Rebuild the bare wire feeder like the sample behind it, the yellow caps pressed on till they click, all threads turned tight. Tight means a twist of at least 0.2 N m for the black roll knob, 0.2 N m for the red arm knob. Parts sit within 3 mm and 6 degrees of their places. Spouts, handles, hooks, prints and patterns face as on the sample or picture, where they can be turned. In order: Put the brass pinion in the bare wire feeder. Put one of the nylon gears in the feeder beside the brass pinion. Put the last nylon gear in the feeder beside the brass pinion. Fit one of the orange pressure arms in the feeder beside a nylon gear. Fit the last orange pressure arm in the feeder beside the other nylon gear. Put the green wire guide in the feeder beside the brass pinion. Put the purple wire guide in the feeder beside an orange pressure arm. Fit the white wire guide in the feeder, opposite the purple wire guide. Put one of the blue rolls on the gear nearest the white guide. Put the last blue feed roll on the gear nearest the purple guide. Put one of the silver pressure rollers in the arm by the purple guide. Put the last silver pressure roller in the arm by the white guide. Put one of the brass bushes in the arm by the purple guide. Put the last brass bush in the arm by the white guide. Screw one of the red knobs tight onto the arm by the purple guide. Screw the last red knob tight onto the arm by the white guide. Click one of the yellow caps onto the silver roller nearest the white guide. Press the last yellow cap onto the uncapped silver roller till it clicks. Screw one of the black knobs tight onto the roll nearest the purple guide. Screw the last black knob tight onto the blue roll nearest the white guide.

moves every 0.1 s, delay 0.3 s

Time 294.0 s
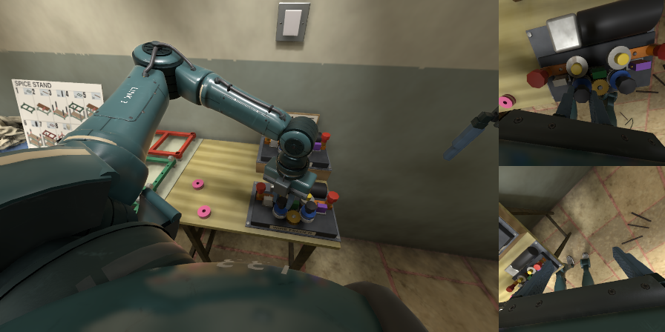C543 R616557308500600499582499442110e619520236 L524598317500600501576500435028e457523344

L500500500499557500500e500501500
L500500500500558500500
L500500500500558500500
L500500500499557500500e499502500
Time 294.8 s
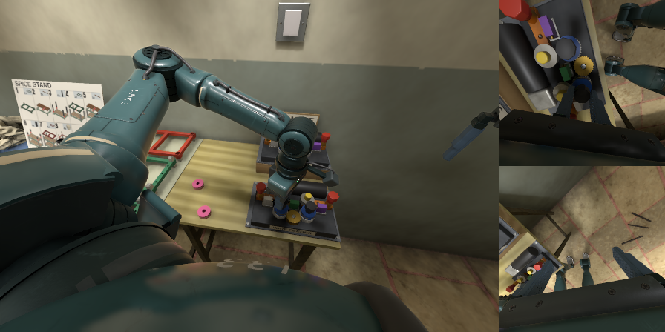C543 R616557308500600499582499442110e619520236 L524598317501600501428501430028e456525344

L500500499500557500500
L500500500500557501500
L500500500500558501500e501500500
L500500500500558500500
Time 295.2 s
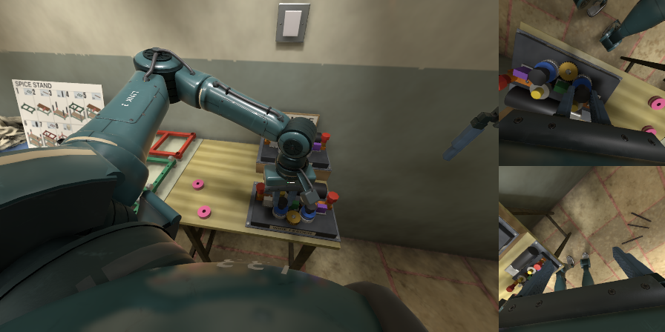C543 R616557308500600499582499442110e619520236 L524598317501600501400501507028e456526345

L500500500500558500500
L500500500500558500500e501500500
L500500500500558500500
L500500500500554500500
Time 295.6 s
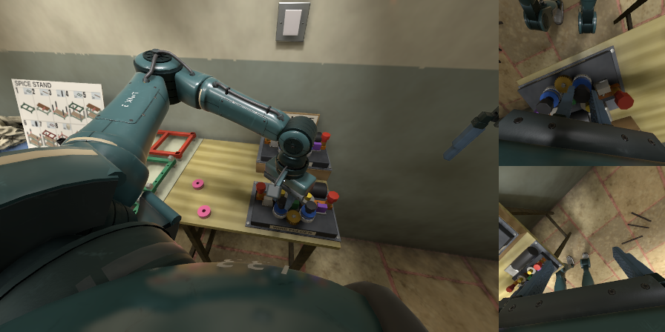C543 R616557308500600499582499442110e619520236 L524598317501600500438501578028e456527345

L500500500500535500500
L500500500500513500500
hold
hold
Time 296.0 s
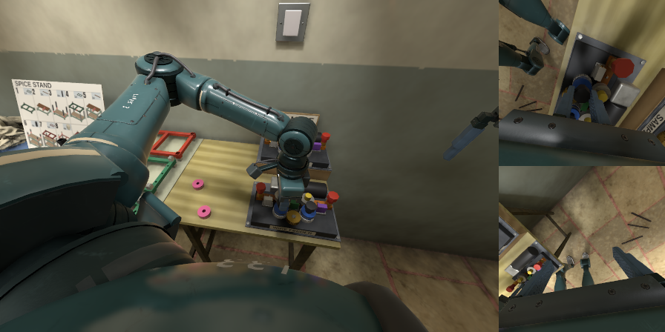C543 R616557308500600499582499442110e619520236 L524598317501600500511500599028e456528345

L500500500500477500510e502496499
L500500500500454500508
L500500500500443500500
L500500500500443500500e502498499
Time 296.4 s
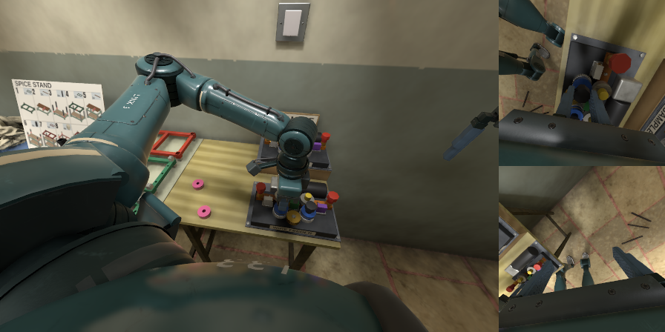C543 R616557308500600499582499442110e619520236 L524598317501600500513500599028e456528345

L500500500500442500500
L500500500500442501500
L500500500500442501500e501498500
L500500500500442500500
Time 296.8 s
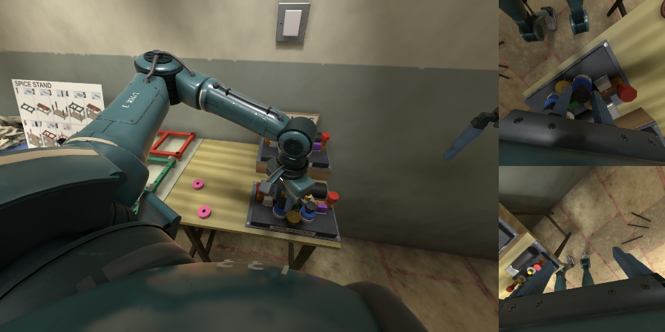C543 R616557308500600499582499442110e619520236 L524598317501600500438501578036e456527345

L500500500501443500500
L500500500500443500500e502497499
L500500500500442500500
L500500500500443500500
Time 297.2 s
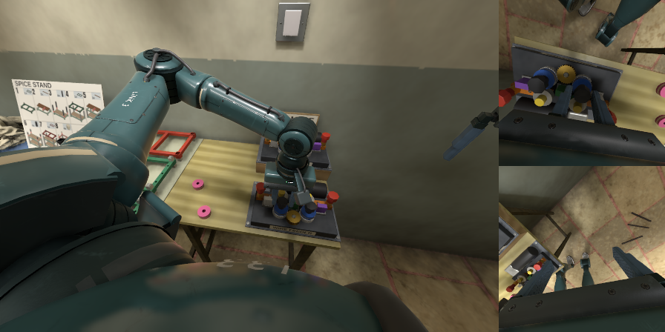C543 R616557308500600499582499442110e619520236 L524598317501600500400501506036e456526345

L500500500500442500500e500499500
L500500500500442500500
L500500500500442500500e502496499
L500500500500443500500
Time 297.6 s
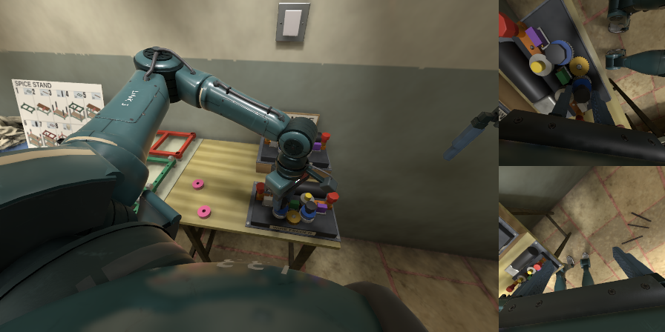C543 R616557308500600499582499442110e619520236 L524598317501600501428501431036e456526344

L500499500500442500500
L500500500500442500500e502497499
L500500500500443500500
L500500500500442500500
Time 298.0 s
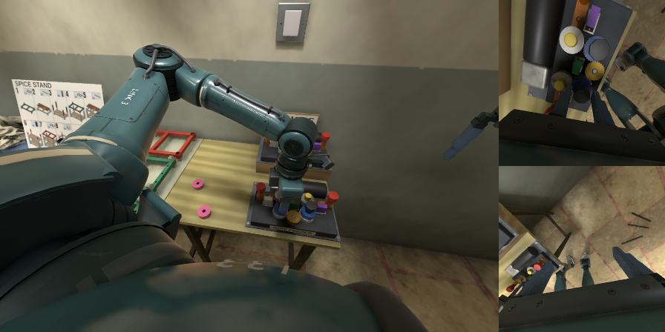C543 R616557308500600499582499442110e619520236 L524598317501600501504501400036e457524344

L500500500500442500500e500497500
L500500500500442500500
L500500500500442500500
L500500500500450500486e501497499
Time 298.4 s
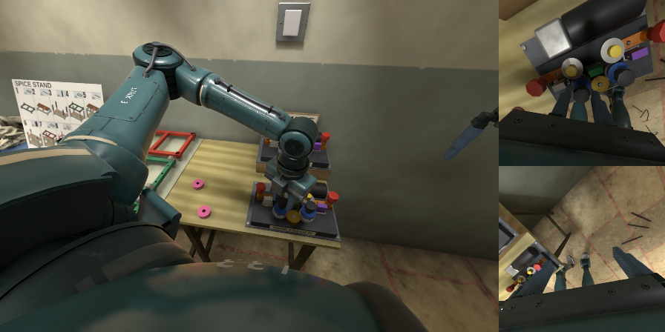C543 R616557308500600499582499442110e619520236 L524598317501600501576500435036e457524344

L500500500500489500500
L500500500500531500500
L500500500500553500500e498502501
L500500500500557500500
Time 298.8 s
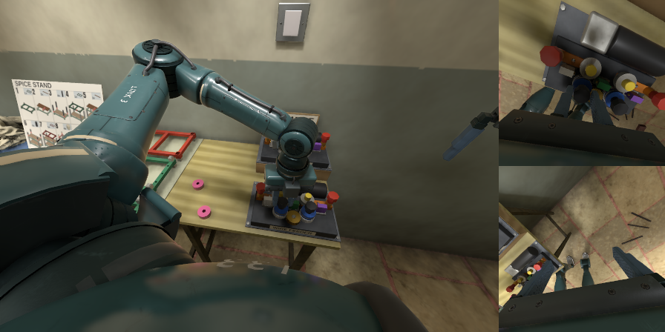C543 R616557308500600499582499442110e619520236 L524598317500600501600500503029e457523344

L500500500499558500500
L500500500499557500500e500502500
L500500500500557500500
L500500500500558500500
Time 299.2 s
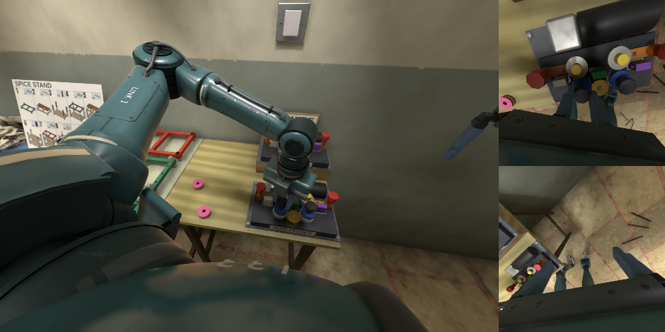C543 R616557308500600499582499442110e619520236 L524598317501600501576500435028e457523344

L500500500500557500500e500501500
L500500500499558500500
L500500500499558500500
L500500500499558500500e500502500
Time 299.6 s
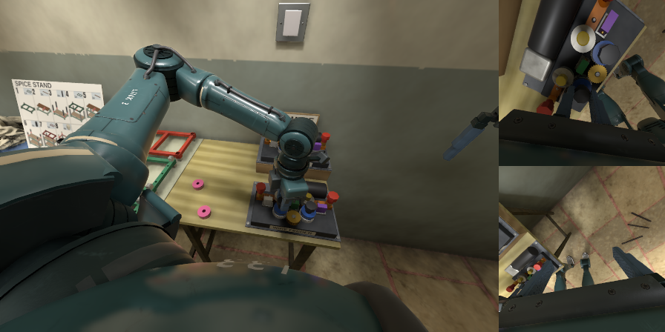C543 R616557308500600499582499442110e619520236 L524598317501600501503501400028e457525344

L500500500499558500500
L500500500500557500500
L500500500500557500500e500501500
L500500500500558500500
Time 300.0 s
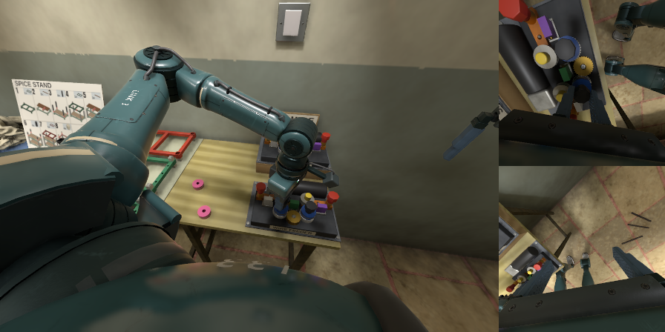C543 R616557308500600499582499442110e619520236 L524598317501600501428501431028e457525344

L500500500500558500500
L500500500500558500500e500501500
L500500500500558500500
L500500500500557500500
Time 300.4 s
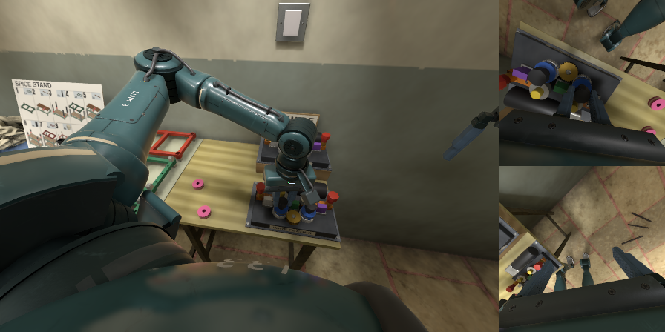C543 R616557308500600499582499442110e619520236 L524598317501600501400501507028e456526345

L500500500500558500500e500500500
L500500500500558500500
L500500500500558500500
L500500500500554500500
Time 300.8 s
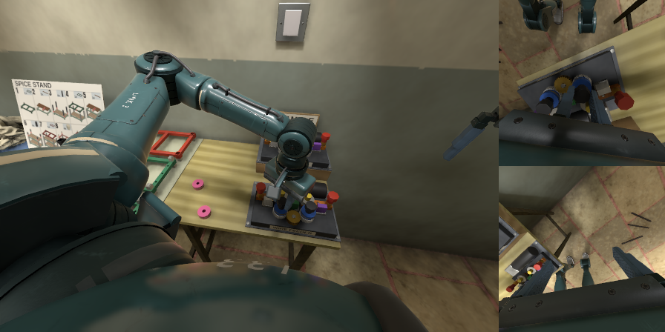C543 R616557308500600499582499442110e619520236 L524598317501600500438500578028e456527345

L500500500500534500500
L500500500500514500500
hold
hold
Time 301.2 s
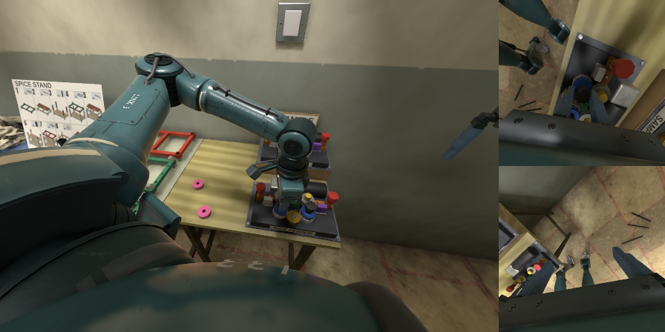C543 R616557308500600499582499442110e619520236 L524598317501600500511500599028e456528345

L500500500500477500510e502495499
L500500500500454500508
L500500500500444500500
L500500500500443501500e501498500
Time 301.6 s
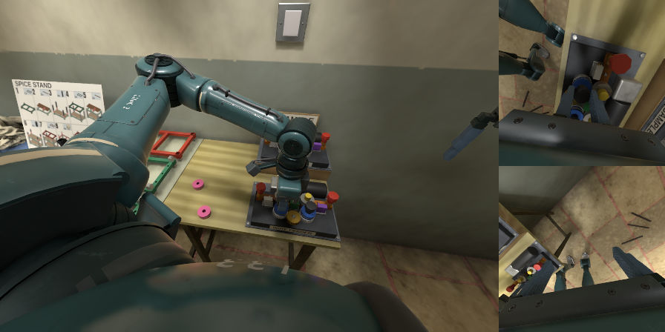C543 R616557308500600499582499442110e619520236 L524598317501600500513500599028e456528345

L500500500500442501500
L501500500500443500500
L500500500500442500500e499499500
L500500500500442500500
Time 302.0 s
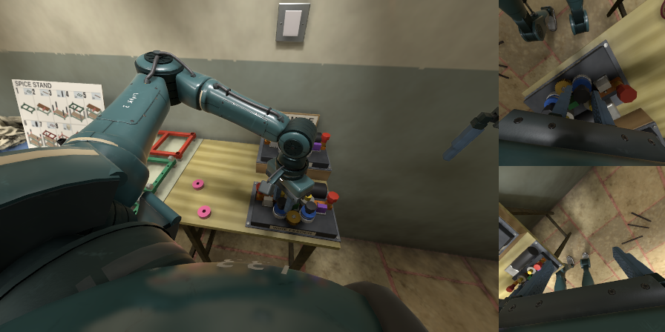C543 R616558308500600499582499442110e619520236 L524598317501600500438500578036e456527345

L500500500501442500500e502495499
L500500500501442500500
L500500500500442500500
L500500500499442500500e499498500
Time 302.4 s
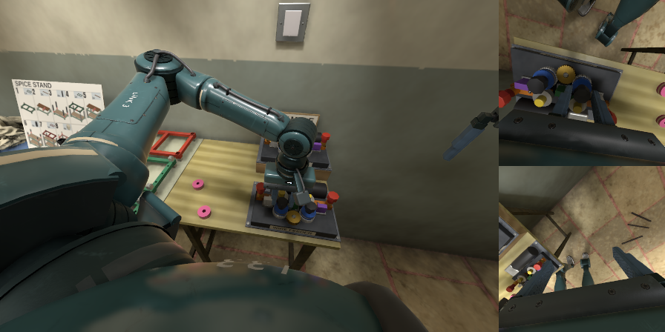C543 R616557308500600499582499442110e619520236 L524598317501600500400501506036e456527345

L500500500500442500500
L500500500500443500500
L500500500500443500500e500499500
L500500500500442500500
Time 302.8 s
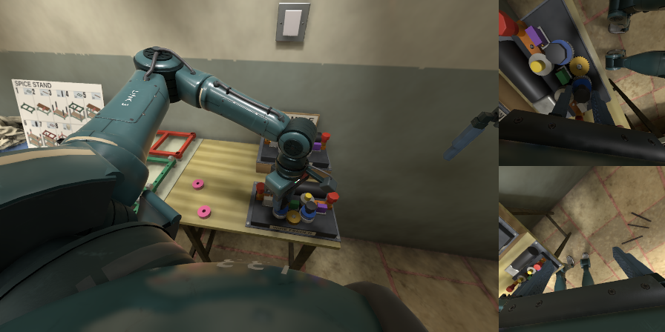C543 R616557308500600499582499442110e619520236 L524598317501600500429501430036e456526344

L500500500500442500500e502496499
L500500500500442500500
L500499500500443500500
L500500500500443500500e502497499
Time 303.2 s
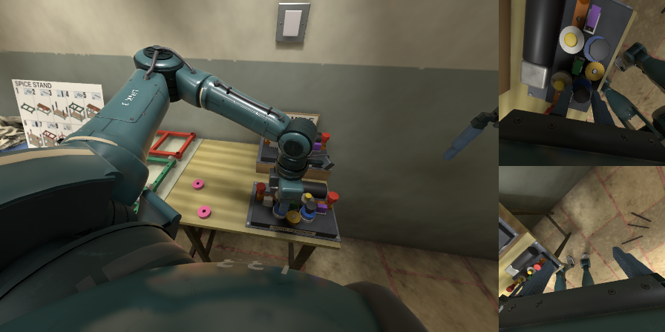C543 R616557308500600499582499442110e619520236 L524598317501600501504501400036e457525344

L500500500500442500500
L500500500500442500500
L500500500500442500500e500497500
L500500500500449500486
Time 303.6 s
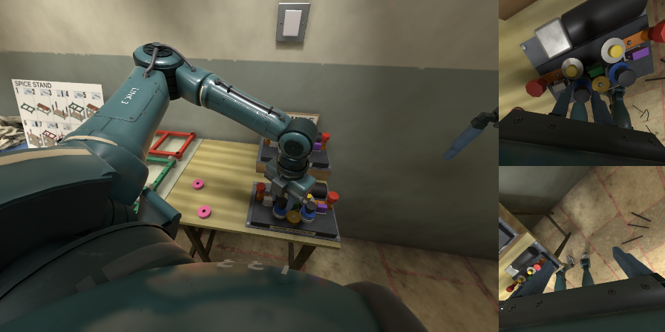C543 R616557308500600499582499442110e619520236 L524598317501600501576500435036e457524344

L500500500500488500500
L500500500500531500500
L500500500500553500500e500502500
L500500500499557500500
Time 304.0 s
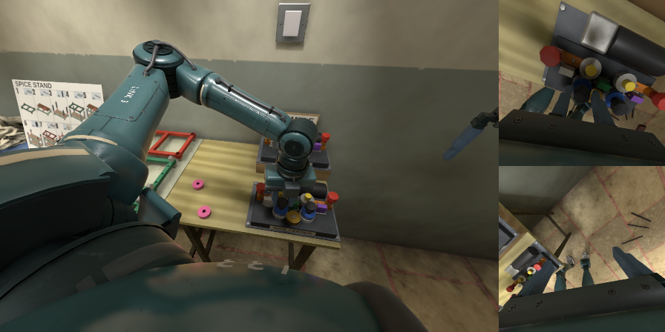C543 R616558308500600499582499442110e619520236 L524598317500600501600500503031e457523344

L500500500499558500500e499501500
L500500500500558500500
L500500500500557499500
L500500500500557499500e499501500
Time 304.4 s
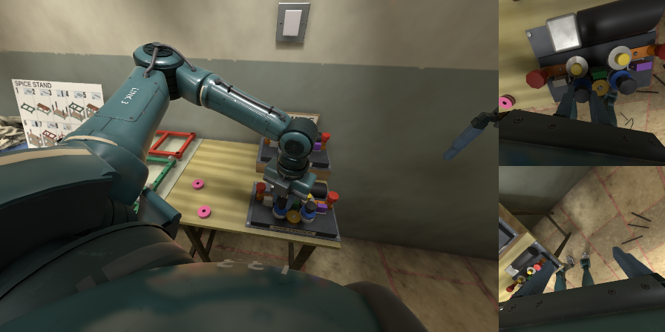C543 R616557308500600499582499442110e619520236 L524598317500600500576500435028e457524344

L500500500500558500500
L500500500499558500500
L500500500499558500500e499502500
L500500500500557500500
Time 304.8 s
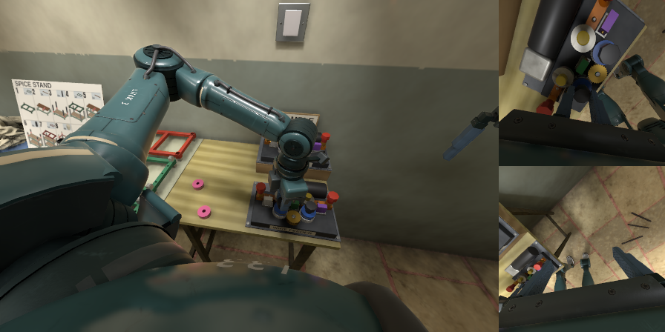C543 R616557308500600499582499442110e619520236 L524599317501600501503501400028e457525344

L500500500500558500500
L500500500500558500500e500502500
L500500500500558500500
L500500500500558500500
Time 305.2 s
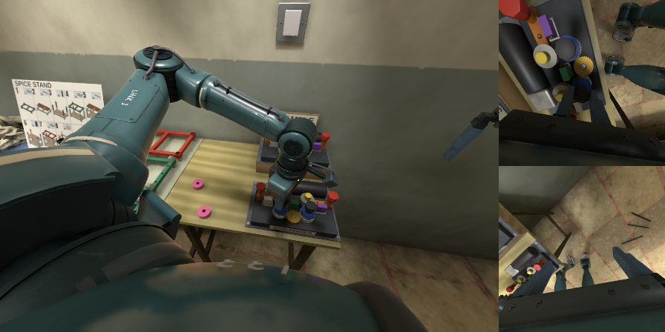C543 R616557308500600499582499442110e619520236 L524598317501600501428501431028e456525344

L500500500500557501500e502500500
L500500500500558501500
L500500500500558500500
L500500500500558500500e500501500
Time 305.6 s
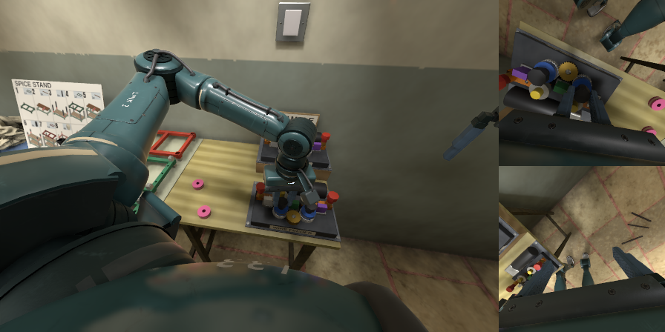C543 R616557308500600499582499442110e619520236 L524598317501600501400501507028e456526345

L500500500500557501500
L500500500500558500500
L500500500500558500500e500499500
L500500500500554500500
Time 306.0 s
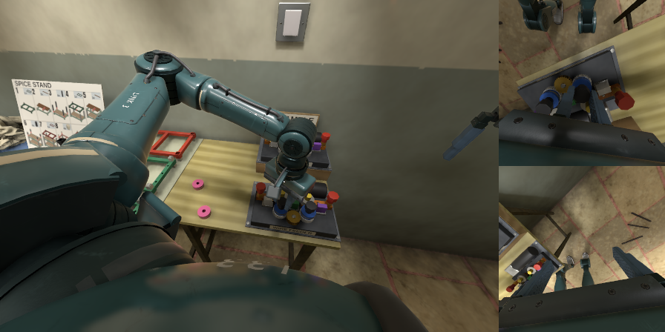C543 R616557308500600499582499442110e619520236 L524598317501600500438500578028e456527345

L500500500500535500500
hold
hold
L500500500500500500500
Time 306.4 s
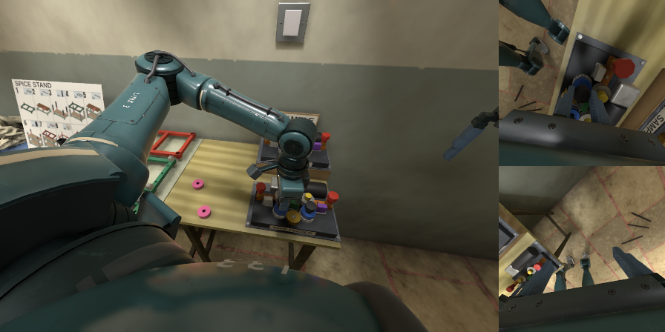C543 R616557308500600499582499442110e619520236 L524598317501600500511500599028e456527345

L500500500500497500510
L500500500500479500508
L500500500500460500500
L500500500500449500500e500499500
L500500500500448500500
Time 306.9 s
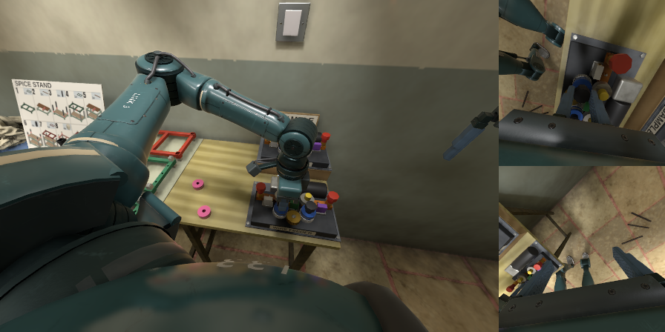C543 R616557308500600499582499442110e619520236 L524598317501600500515500599031e456527345

L500500499500448500500e502496499
L500501500500447500500
L500500500500447500500
L500500500500448500500e500499500
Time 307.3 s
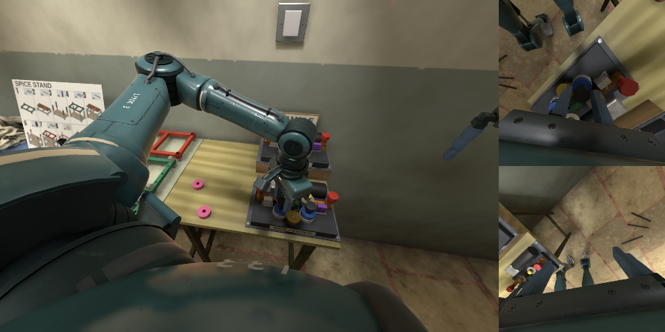C543 R616557308500600499582499442110e619520236 L524599317501600500452500588036e456528345

L500500500500448501500
L500500500500447501500
L500500500500448500500e502498499
L500500500500448500500
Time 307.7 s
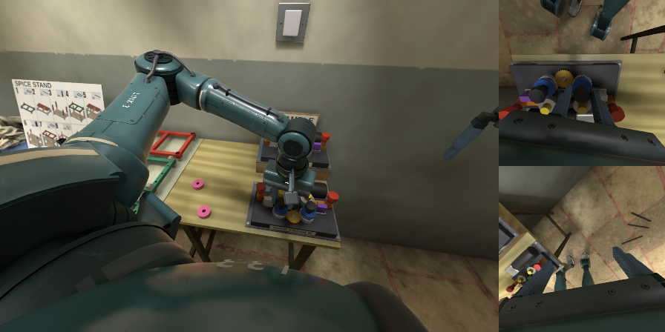C543 R616557308500600499582499442110e619520236 L524599317501600500405501531036e456527345

L500500500500447500500
L500500500500447500500e502498499
L500500500500448500500
L500499500500448500500
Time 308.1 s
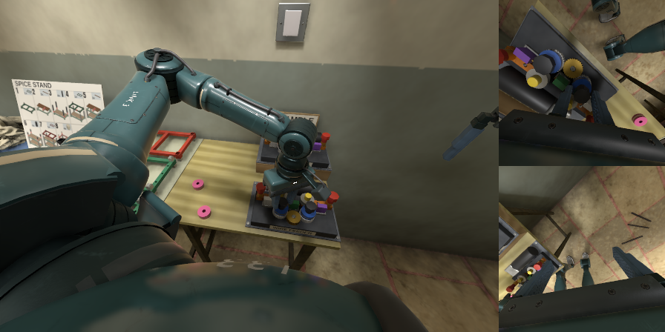C543 R616557308500600499582499442110e619520236 L524599317501600500410501457036e457526345

L500500500500447500500e502497499
L500500500500455500486
L500500500500491500500
L500500500500530500500
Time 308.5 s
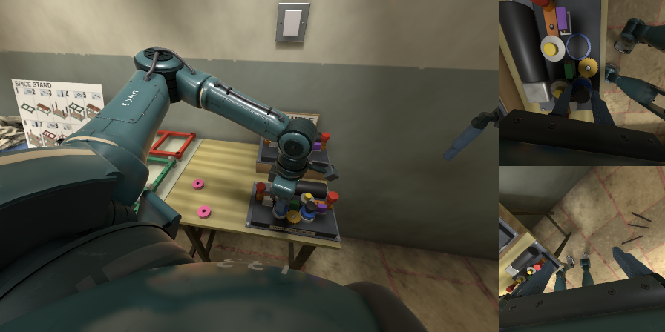C543 R616557308500600499582499442110e619520236 L524598317501600500465501406036e456526345

L500500500500550500500e500501500
L500500500500554500500
L500500500500555500500
L500500500500556500500e501501500
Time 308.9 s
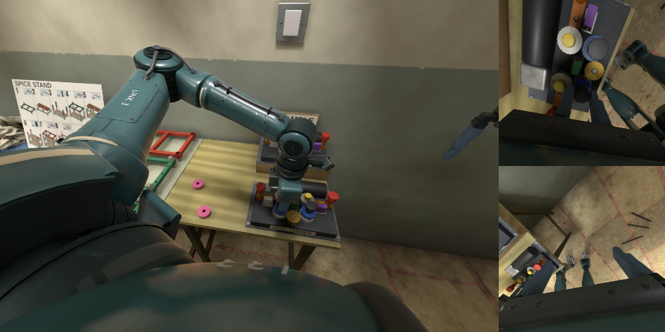C543 R616557308500600499582499442110e619520236 L524598317501600501480501402028e457525344

L500500500500555500500
L500500500500555500500
L500500500500554500500e500501500
L500500500500555500500
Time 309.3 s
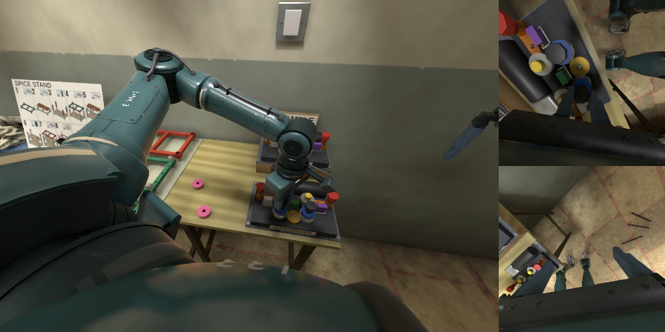C543 R616557308500600499582499442110e619520236 L524598317501600501417501445028e456526344

L500500500500554500500
L500500500500551500500e500500500
L500500500500535500500
L500500500500515500500
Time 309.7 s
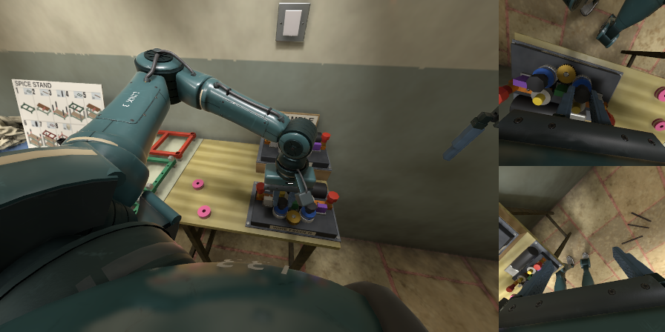C543 R616557308500600499582499442110e619520236 L524599317501600500402501520028e456526345

hold
hold
L500501500500501500510
L500499500500501500508
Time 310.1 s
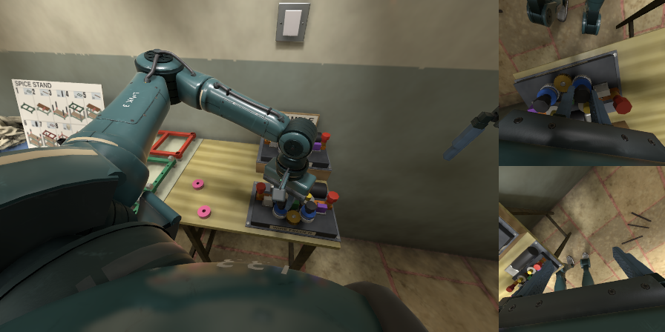C543 R616557308500600499582499442110e619520236 L524598317501600500423500563028e456527345

L500492500
L500481500
L496471501500498500500
L492464502500496500504
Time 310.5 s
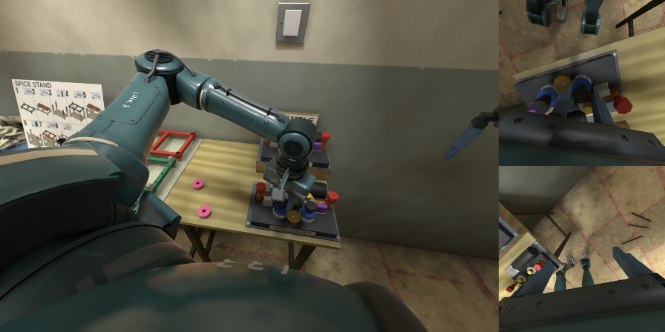C543 R616557308500600499582499442110e619520236 L524599317501600500423500564036e456527345

L484462504500491500500e478482494
L477464506500487500505
L472470507500485500500
L469476507500484500504
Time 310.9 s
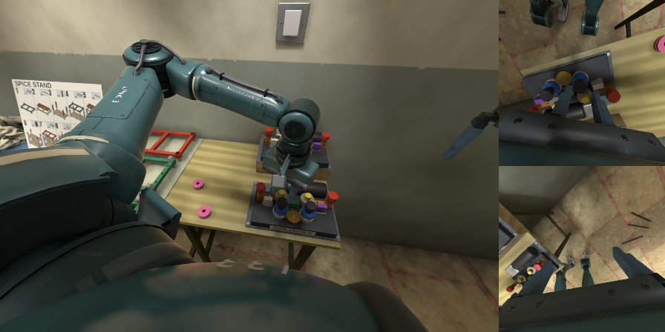C543 R616557308500600499582499442110e619520236 L523588317501600501421500562038e453522344

L469482507500484501500
L469485507500484501503
L470487507500484500500
L469489507500484500504
